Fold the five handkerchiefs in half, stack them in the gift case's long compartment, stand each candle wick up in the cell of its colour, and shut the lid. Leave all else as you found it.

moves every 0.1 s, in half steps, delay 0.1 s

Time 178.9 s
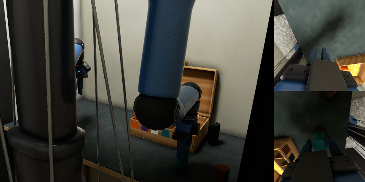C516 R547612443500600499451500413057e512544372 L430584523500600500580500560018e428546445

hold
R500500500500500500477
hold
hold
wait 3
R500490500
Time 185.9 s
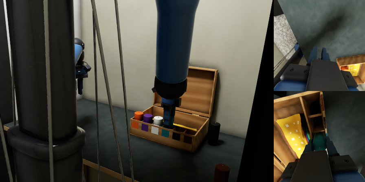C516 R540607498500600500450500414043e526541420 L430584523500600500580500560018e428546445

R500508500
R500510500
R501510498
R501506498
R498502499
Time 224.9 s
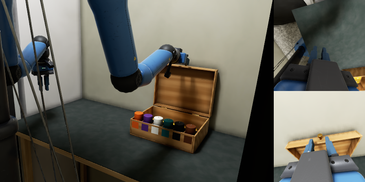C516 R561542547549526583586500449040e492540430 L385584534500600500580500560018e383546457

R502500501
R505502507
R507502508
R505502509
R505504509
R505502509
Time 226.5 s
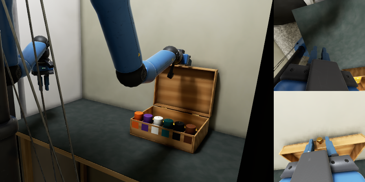C516 R565544554549526583586500449040e496536437 L385584534500600500580500560018e383546457

R505500509
R507502508500500500497
R507502508
R505502507
hold
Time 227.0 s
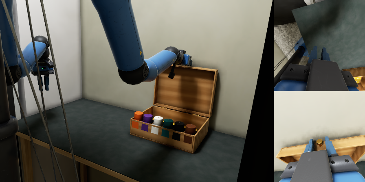C516 R567545557549526583586500449037e498535439 L385584534500600500580500560018e383546457

hold
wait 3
R500500500500500500476
hold
hold
hold
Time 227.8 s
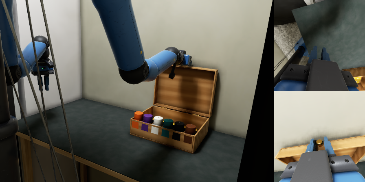C516 R567545557549526583586500449025e498535439 L385584534500600500580500560018e383546457

hold
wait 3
R497498495
R495498491
R491498485499500502500
R489496481
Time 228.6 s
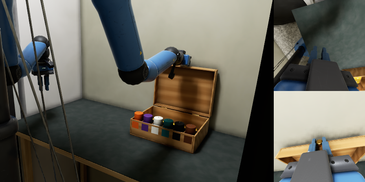C516 R567545556549526583586500449021e498535439 L385584534500600500580500560018e383546457

R486498476497500500500
R484498472497500500500
R482498468
R479500465498500503500
R477502461496500502500
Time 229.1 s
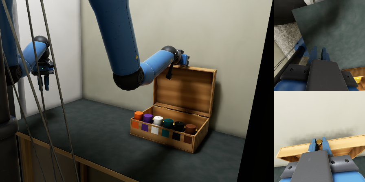C516 R562545549549528583586500449021e494539433 L385584534500600500580500560018e383546457

R477504459496500502500
R477506459
R477506459496500502500
R477510459496500502500
R475512457498500503500
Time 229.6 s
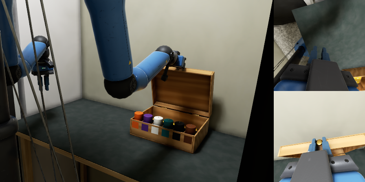C516 R556546537548532582586500450021e488543423 L385584534500600500580500560018e383546457

R475514455496500502500
R475516457496500502500
R475518457496500502500
R475520457496500502500
R477522459496500502500
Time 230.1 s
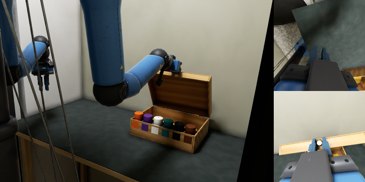C516 R549551526547536581586500450021e482545412 L385584534500600500580500560018e383546457

R478524460496500502500
R478526460496500502500
R478528460498500503500
R479530463498500503500
R480532464496500502500
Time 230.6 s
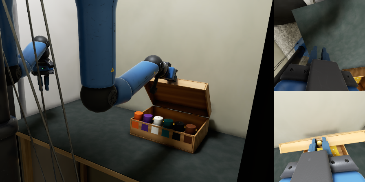C516 R543559515546539580587500450021e475546401 L385584535500600500580500560018e383546457

R480534464495500503500
R482536465495500503500
R482536468496500502500
R482538468496500502500
R484538469496500502500
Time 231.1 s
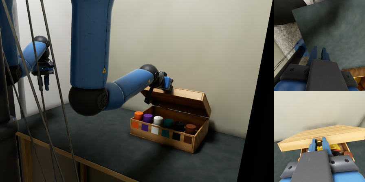C516 R537569506545543578587500450021e470545392 L385584535500600500580500560018e383546457

R486538473
R487538474496502502500
R487538474
R487540477496500502500
R491538480496500502500
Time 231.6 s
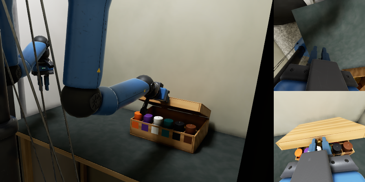C516 R534580500545546577586500450021e467544387 L385584535500600500580500560018e383546457

R492534481
R492532484498500503500
R494530485
R494524488497500500500
R496518489497500500500
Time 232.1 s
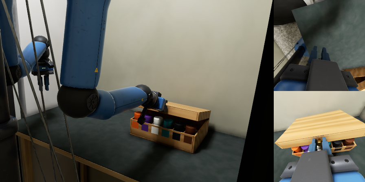C516 R532589496544549576587500450021e465544385 L385584535500600500580500560018e383546457

R496510492
R498506493
hold
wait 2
R499500494
R499504494
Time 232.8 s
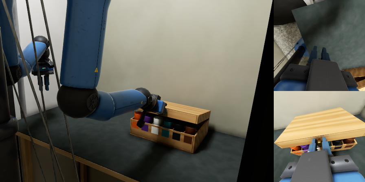C516 R531592495544549575587500450021e465544385 L385584535500600500580500560018e383546457

R498508493499500502500
R499508494
R499510494
R498510496497502500500
R498510496
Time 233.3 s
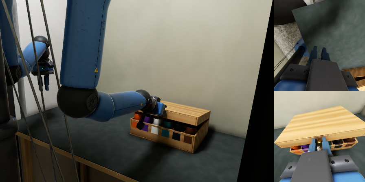C516 R531594495543550575587500450021e465544385 L385584534500600500580500560018e383546457

R498510496
R498510496
R498510496499500502500
R498510496
R498510496
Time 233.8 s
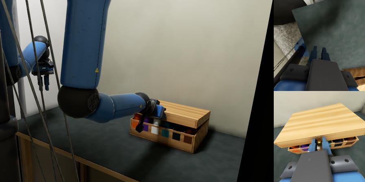C516 R530597494544551574586500449021e466544385 L385584534500600500580500560018e383546457

R500510497
R498514496
R498518496496500502500
R500500500499500502500
hold
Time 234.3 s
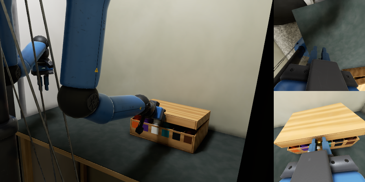C516 R530598494544550575586500449021e466544385 L385584534501600500580499560018e383546457

R500500500499500502500
hold
hold
hold
R500502497497500500500
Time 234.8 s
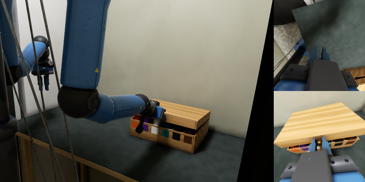C516 R530598494544551574586500449021e466544385 L385584534500600500580500560018e383546457

hold
R500504497
R500506497499500502500
R500508497
R498510496
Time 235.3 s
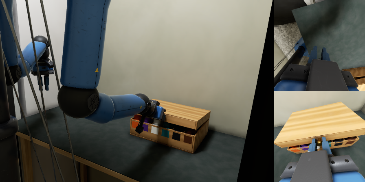C516 R530598494543551574586500449021e466544385 L385584534500600500580500560018e383546457

R498512496
R498514496
R498516496496500502500
hold
R502500501500500500500
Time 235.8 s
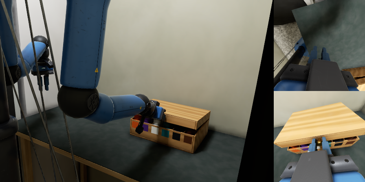C516 R530598494544550575586500449021e466544385 L385584534501600500580499560018e383546457

R501500498499500502500
hold
R501502498499500502500
hold
hold
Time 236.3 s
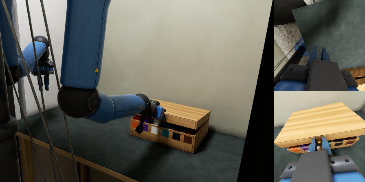C516 R530598494543551574586500450021e466544385 L385584534500600500580500560018e383546457

R500496497497500500500
R501492498
R502484501500500500500
R503476502
R503470505504500498500
